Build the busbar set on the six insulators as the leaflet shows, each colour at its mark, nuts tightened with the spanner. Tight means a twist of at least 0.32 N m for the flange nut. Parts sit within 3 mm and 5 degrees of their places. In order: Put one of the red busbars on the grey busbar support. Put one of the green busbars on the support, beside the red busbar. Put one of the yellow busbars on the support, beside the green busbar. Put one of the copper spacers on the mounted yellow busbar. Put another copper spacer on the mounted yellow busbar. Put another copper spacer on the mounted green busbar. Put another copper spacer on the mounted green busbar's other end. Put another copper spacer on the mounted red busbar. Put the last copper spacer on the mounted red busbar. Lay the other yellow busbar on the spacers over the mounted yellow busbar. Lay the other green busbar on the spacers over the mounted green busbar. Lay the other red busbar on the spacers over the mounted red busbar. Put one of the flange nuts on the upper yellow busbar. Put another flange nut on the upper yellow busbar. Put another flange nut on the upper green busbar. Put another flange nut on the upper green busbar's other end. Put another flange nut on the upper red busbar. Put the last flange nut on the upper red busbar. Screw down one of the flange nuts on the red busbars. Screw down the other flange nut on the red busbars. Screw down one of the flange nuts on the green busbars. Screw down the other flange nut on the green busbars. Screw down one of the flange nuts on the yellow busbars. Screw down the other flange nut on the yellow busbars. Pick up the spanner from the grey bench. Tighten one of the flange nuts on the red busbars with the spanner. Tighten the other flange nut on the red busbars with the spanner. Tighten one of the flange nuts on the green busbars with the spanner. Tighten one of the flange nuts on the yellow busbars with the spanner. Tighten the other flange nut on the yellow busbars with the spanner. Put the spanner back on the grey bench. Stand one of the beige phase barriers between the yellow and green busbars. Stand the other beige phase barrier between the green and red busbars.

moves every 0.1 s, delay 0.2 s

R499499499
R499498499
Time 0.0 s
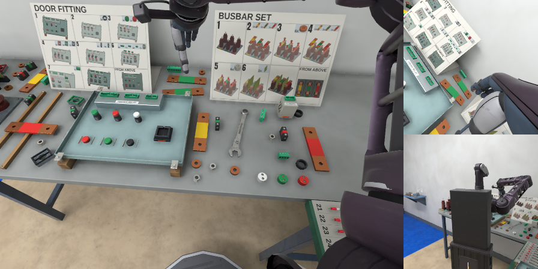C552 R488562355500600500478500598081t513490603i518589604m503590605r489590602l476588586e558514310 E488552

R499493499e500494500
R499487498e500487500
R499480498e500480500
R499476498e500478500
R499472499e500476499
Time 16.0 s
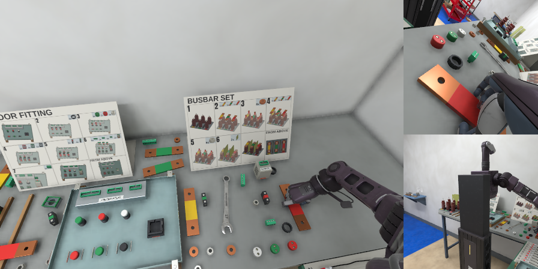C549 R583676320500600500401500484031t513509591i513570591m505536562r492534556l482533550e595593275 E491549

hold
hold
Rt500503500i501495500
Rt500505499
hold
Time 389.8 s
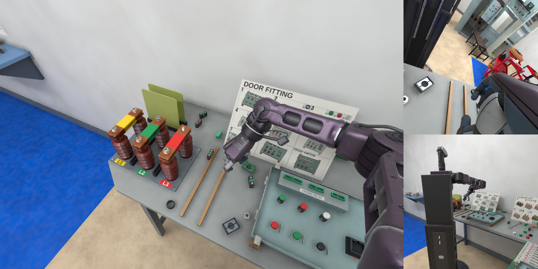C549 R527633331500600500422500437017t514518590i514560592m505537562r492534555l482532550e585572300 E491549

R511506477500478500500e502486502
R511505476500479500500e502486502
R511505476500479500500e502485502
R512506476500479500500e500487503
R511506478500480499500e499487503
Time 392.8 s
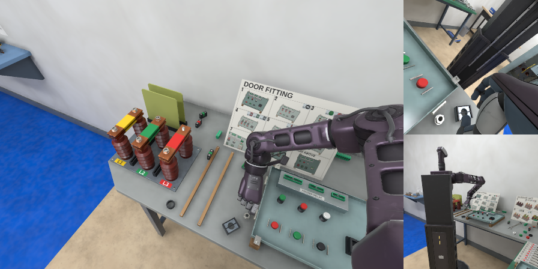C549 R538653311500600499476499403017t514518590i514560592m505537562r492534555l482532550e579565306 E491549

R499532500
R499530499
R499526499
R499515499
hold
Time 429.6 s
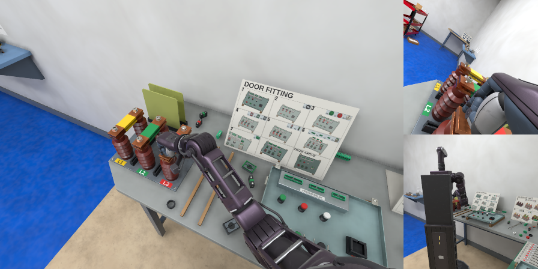C549 R467634349469594515429467562000t518537567i515539604m505537563r491534555l481532550e537620278 E491549

R519500510e514496506
R519500505i501496499
R511500496i501495499
R501499489i501495499
R489499486i500497499
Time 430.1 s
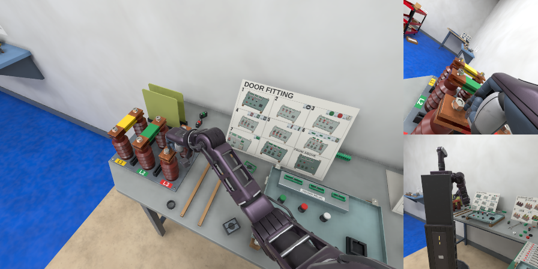C549 R473635352469594515429467562000t518537567i514543605m505537563r491534555l481532550e541619280 E491549

R482500486
R478501487
R479500493i499505502
R488499503i499506502
R499500510
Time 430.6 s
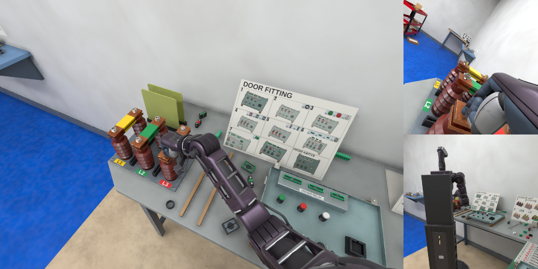C549 R467635347469594515429467562000t518537567i515538604m505537563r491534555l481532550e537620277 E491549

R510500513
R516500512
R519500510
R521501506
R514501496i501494498
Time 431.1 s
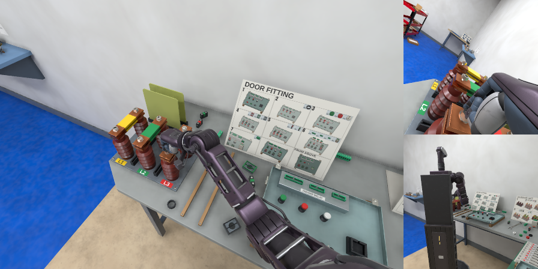C549 R471634352469594515429467562000t518537567i514545606m505537563r491534555l481532550e540619280 E491549

R502500488i500496499e506504494
R490499485
R483500486
R479500488i500502501
R480500494
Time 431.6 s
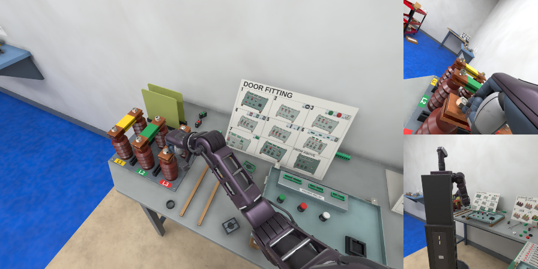C549 R471634348469594515429467562000t518537567i515535603m505537563r491534555l481532550e539620278 E491549

R488500503i499507502
R499500510i499502501
R509500513
R516500512
R519499510
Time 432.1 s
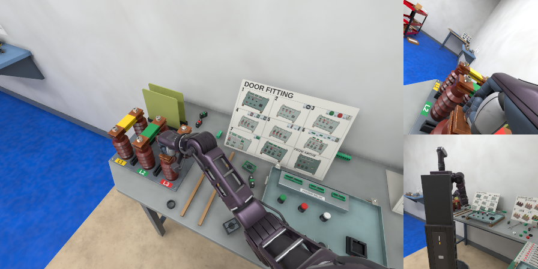C549 R468635350469594514429467562000t518537567i514542605m505537563r491534555l481532550e537619279 E491549

R520499506i501497499
R513500501i501495499
Ri501495499
Ri500497499
hold
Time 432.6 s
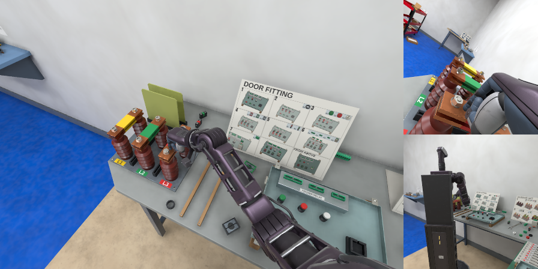C549 R474635353469594515429467562000t518537567i514542605m505537563r491534555l481532550e541619280 E491549

Ri500501500
hold
R499499498
R498499494i500501500
R495499489
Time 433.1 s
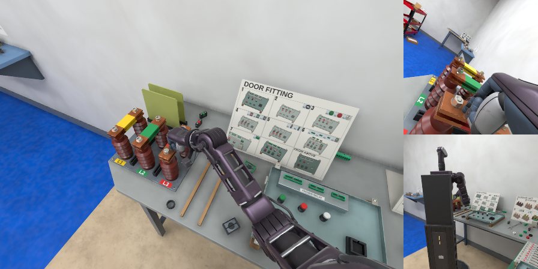C549 R474635353469594515429467562000t518537567i515538604m505537563r491534555l481532550e541619280 E491549

R490499486i500501500e498503493
R484499486i500501500e494503494
R480499489
R481500495i499504501
R490500503i499501501
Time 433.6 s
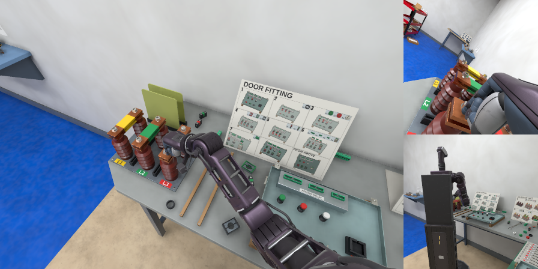C549 R469634347469594515429467562000t518536568i515537603m505537563r491534555l481532550e538620277 E491549

R500500509i500501500
R509500512i500502501
R515500512i500501500
R520500512
R522500511i500499500
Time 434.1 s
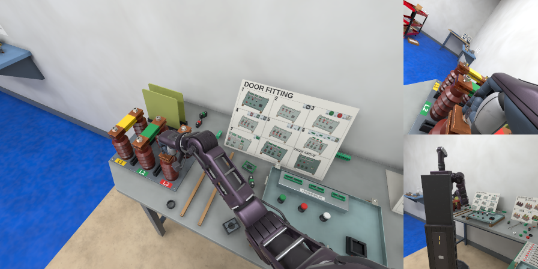C549 R468634350469594514429467562000t518537567i515540605m505537563r491534555l481532550e539619280 E491549

R517501502i500495499
R505501490
R491499485i500496499
R482499484i500498499
R478500488e490502496
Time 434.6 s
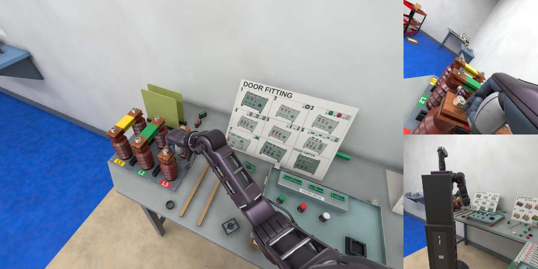C549 R472634350469594515429467562000t518537567i514540605m505537563r491534555l481532550e540620278 E491549

R480501494e490500500
R490500504e495497505
R500500509
R509500512
R515500512i499503501
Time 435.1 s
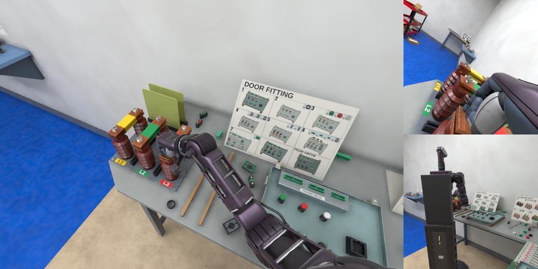C549 R467635349469594515429467562000t518537567i515540604m505537563r491534555l481532550e537620279 E491549

R519500510
R520500507
R512500497
R501499489i501495499
R490500485i501496499
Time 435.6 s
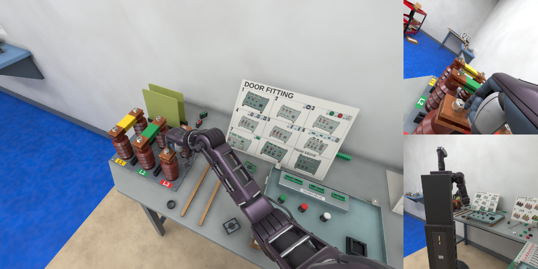C549 R473635352469594515429467562000t518537567i514544606m505537563r491534555l481532550e541619279 E491549

R482500485
R477500487
R478500493i499503501
R488500503i499504501
R500500509
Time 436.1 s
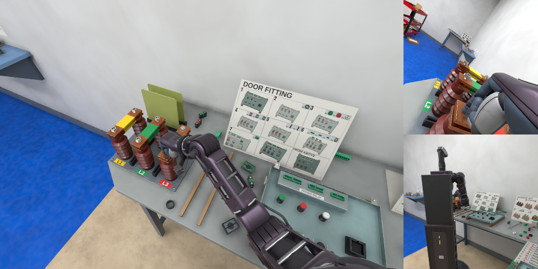C549 R467635347469594515429467562000t518537567i515539604m505537563r491534555l481532550e537620277 E491549

R511500513i500501500e508495510
R516500512e513495509
R519499510i499503501
R522500509i500496499
R514502499
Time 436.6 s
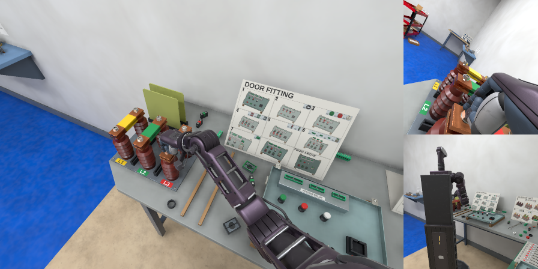C549 R471634352469594515429467562000t518537567i514548606m505537563r491534555l481532550e541619281 E491549

R502501490i502490497
R489499485i500498499
R481499485i500501500
R479500489
R483500496i499505502
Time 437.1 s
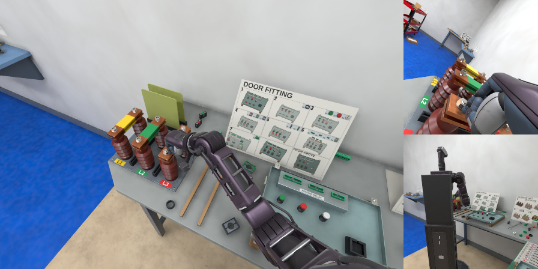C549 R471635348469594515429467562000t518537567i515536603m505537563r491534555l481532550e540620278 E491549

R491500504
R499500509
R509500512
R515500512i500499500
R519499510i500501501
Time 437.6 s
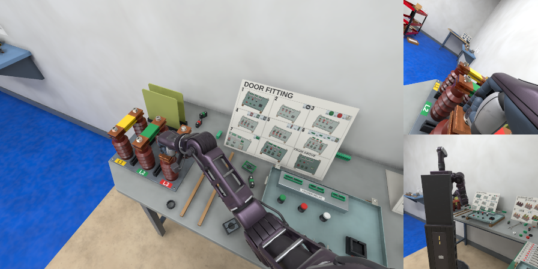C549 R467635350469594514429467562000t518537567i514542605m505537563r491534555l481532550e537619279 E491549

R522500508e516498504
R515501502
Ri501494498
hold
Ri499500500
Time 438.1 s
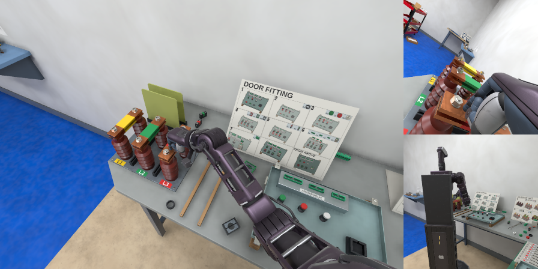C549 R474635352469594515429467562000t518537567i515540605m505537563r491534555l481532550e541618280 E491549

Ri500501500
R500500500
R500498500i500502501
R499488499i500500501
R499477499i499500500
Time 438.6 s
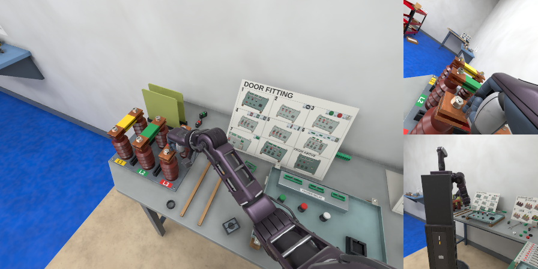C549 R474634352469594515429467562000t518537567i515539604m505537563r491534555l481532550e542618280 E491549

R499473499i499500500
R499475500i500501500
R499484499
Ri500501500
R499499499
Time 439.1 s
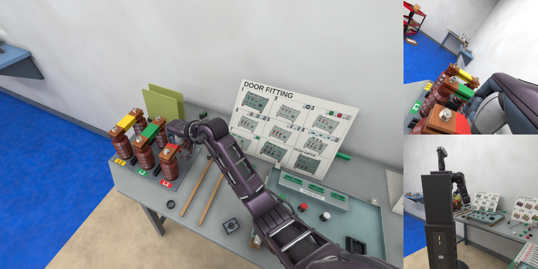C549 R474624352469594515429467562000t518537567i515539604m505537563r491534555l481532550e541616284 E491549

hold
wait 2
B501501501
B506507509
B515518521
B523527531
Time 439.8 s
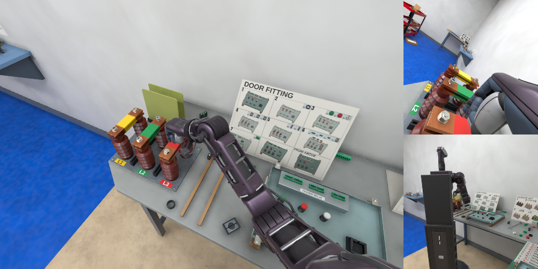C549 R474624353469594515429467562000t518537567i515540604m505537563r491534555l481532550e540617284 E491549

B524528532
B518520524
hold
hold
hold
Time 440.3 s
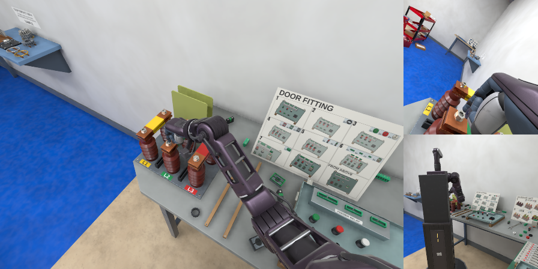C549 R475624352470594514429468562000t518537567i515540604m505537563r491534555l481532550e544616281 E491549

hold
hold
hold
hold
hold
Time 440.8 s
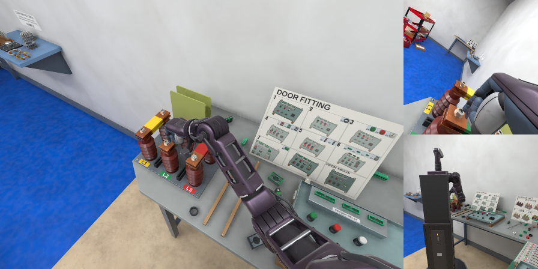C549 R474624352469594515429467562000t518537567i515540604m505537563r491534555l481532550e541616283 E491549

R500499498
hold
hold
hold
hold
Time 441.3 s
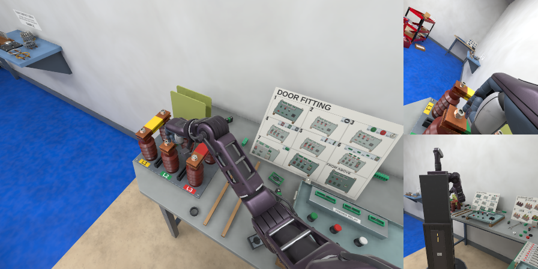C549 R474624352469594515429467562000t518537567i515540604m505537563r491534555l481532550e541616284 E491549

R501505509500503500500
R502510519500506500500
R501514522500507500500
R501515516500506500500
R500516508
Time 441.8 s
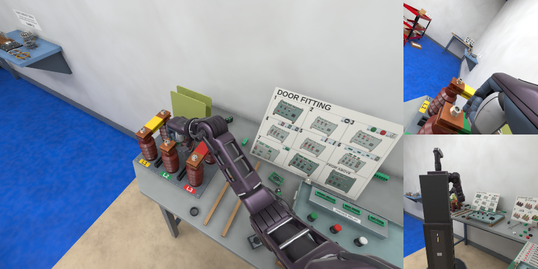C549 R474627358470594516433467566000t518537567i515540604m505537563r491534555l481532550e539616285 E491549

R500515502501502500500
R500510500
hold
hold
hold
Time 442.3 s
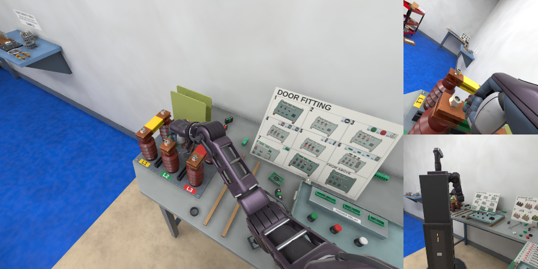C549 R475633361470594518435466569000t518537567i515540604m505537563r491534555l481532550e538617284 E491549

R496500494
R492501489
R485502486
R481501487500500499500
R478500490i499504502
R479499496i499505502
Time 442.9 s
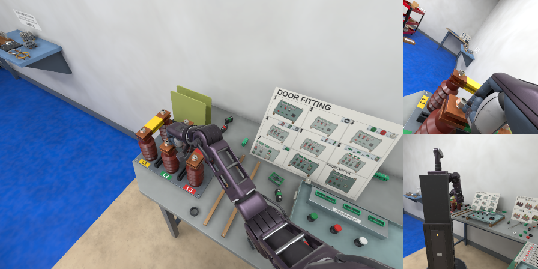C549 R471634357471594518435467569000t518537567i515536602m505537563r491534555l481532550e535618281 E491549

R488500504
R500500509e502495509
R511500512i500499500
R517499511i500499500
R520500508i501496499
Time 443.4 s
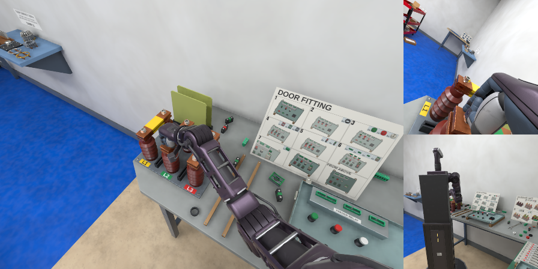C549 R468634358471594518435467569000t518537567i514543605m505537563r491534555l481532550e534617283 E491549

R519500502i501493498
R511500494i501493498
R500499489
R488500487i499500500
R481501487i500501500
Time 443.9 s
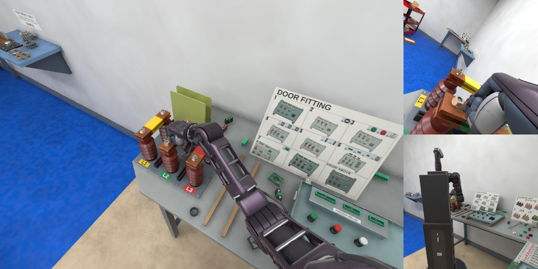C549 R473634359471594518435467569000t518537567i515539604m505537563r491534555l481532550e537617283 E491549

R477501489
R479500496i499505502
R489499504i499506502
R501500510i500502501
R511500512
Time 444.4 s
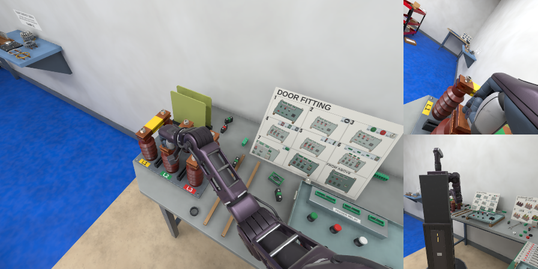C549 R467634357471594518435467569000t518537567i515539604m505537563r491534555l481532550e533618281 E491549

R517500511i500501500e513496508
R520500508
R520500503i500494498
R511499494i500492498
R500499488i500495499
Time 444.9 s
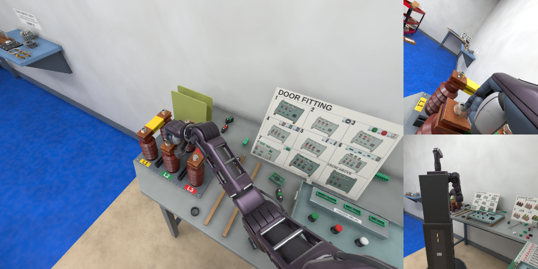C549 R473634361471594518435467569000t518537567i514543605m505537563r491534555l481532550e537616284 E491549

R488499487500500500500i500499500
R481501488
R479500492i500502501
R481500497
R489499504
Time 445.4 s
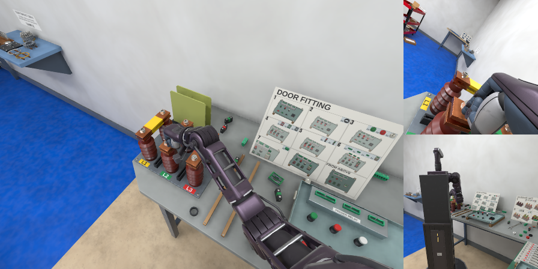C549 R469634356471594517435467569000t518537567i515535603m505537563r491534555l481532550e534618281 E491549

R500500509i499502501
R511500511
R517500511
R521500508e516497505
R521500504i501496499
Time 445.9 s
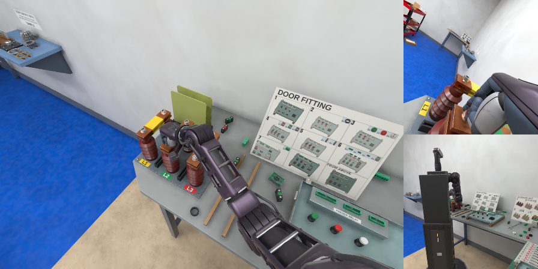C549 R469634359470594517435467568000t518537567i514545606m505537563r491534555l481532550e534617283 E491549

R512500495
R500499489i501495499
R488499486i500498499
R481500487
R478501489i500501500
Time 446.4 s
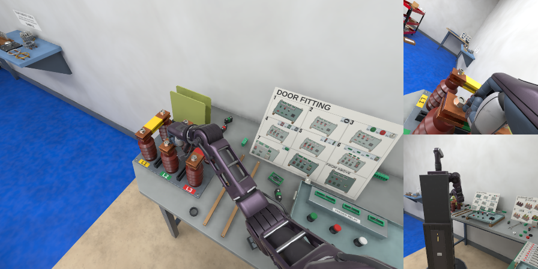C549 R473634358471594518436467569000t518537567i515538604m505537563r491534555l481532550e537618282 E491549

R480500496
R489500504
R500500509
R511500511
R517499511i500501501
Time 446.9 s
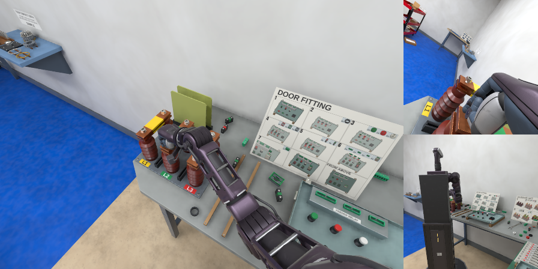C549 R467634357471594518435467569000t518537567i515539604m505537563r491534555l481532550e533617282 E491549

R521500509
R521500504i500497499
R512500495
R500499489i500494498e505504495
R488499487i500499500
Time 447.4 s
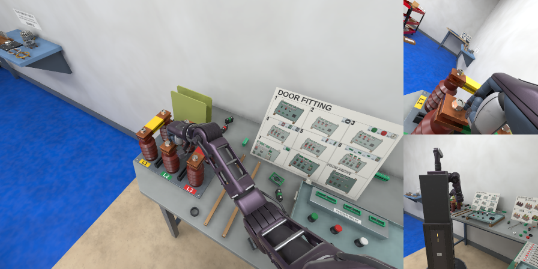C549 R473635360471594518435467569000t518537567i515541605m505537563r491534555l481532550e537617282 E491549

R482500487i500501500
R478501489i500502501
R480501496i499506502
R489501504i499505502
R500500509i499502501
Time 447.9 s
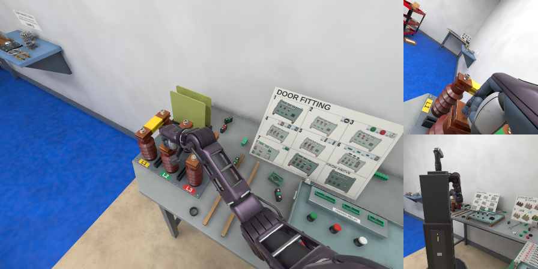C549 R467634356471594518435467569000t518537567i515539604m505537563r491534555l481532550e533618281 E491549

R511500511
R517499511i500499500
R520499509
R520500504i501496499
R511500494i501495499
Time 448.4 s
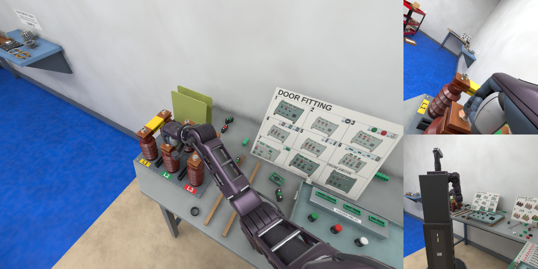C549 R472634361471594518435467569000t518537567i514545606m505537563r491534555l481532550e536616284 E491549

R500499488i501495499
R488499486i500498499
R482500488e493502495
R477500490i500501500
R480500496
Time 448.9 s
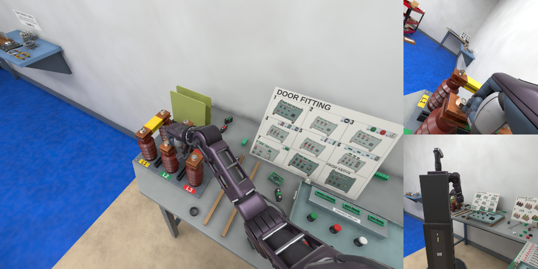C549 R470634357471594518435467569000t518536568i515536603m505537563r491534555l481532550e535618281 E491549

R489500504
R500500509i500501500
R511500512
R517500511
R522500510
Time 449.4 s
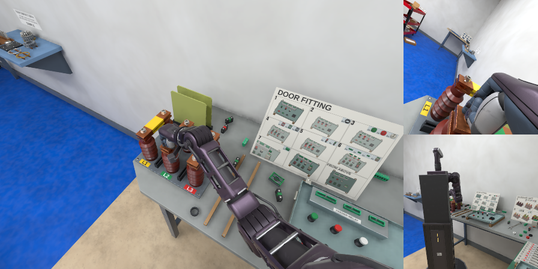C549 R467635358470594517435467569000t518536568i515536603m505537563r491534555l481532550e533617283 E491549

R525500510i499502501
R524500511i499502501
R522500512i499503501
hold
Ri498498499
